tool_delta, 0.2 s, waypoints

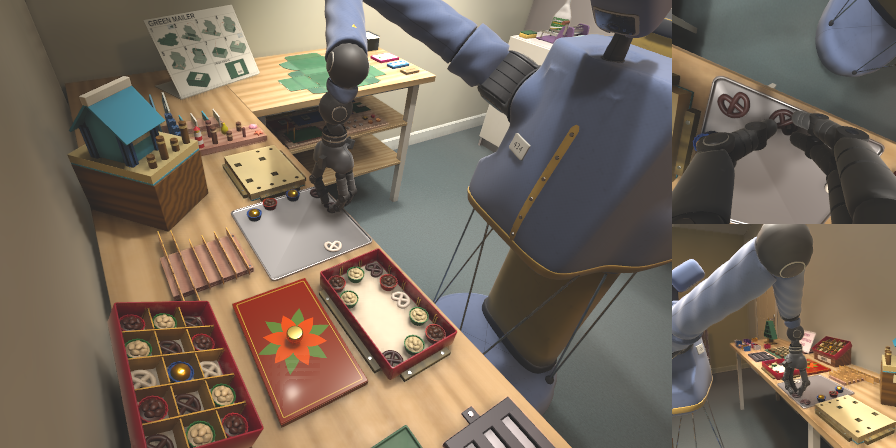R 17 641 849, 0 100 0, 78 0 -63, 17, tips 0 -21 177, 15 20 179, -15 19 178. Base. Camera 674, 3 65 76, 100 -5 0

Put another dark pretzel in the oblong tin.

R500500486500500500485t500505498i500496498m500497498 B500500500
